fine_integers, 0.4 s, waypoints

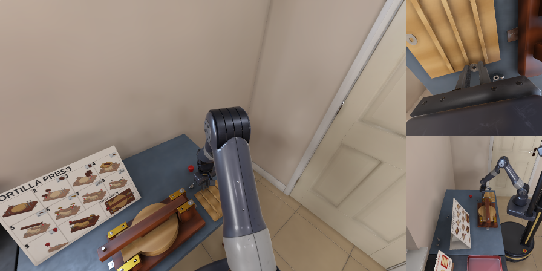R 509 -3 838, 0 0 -100, -39 92 0, 21. Base. Camera 25 132 1566, 76 -20 -61, -25 -97 0
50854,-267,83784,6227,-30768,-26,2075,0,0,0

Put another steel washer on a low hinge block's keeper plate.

52664,13380,87831,6224,-30762,-42,1485,15,-19,-1
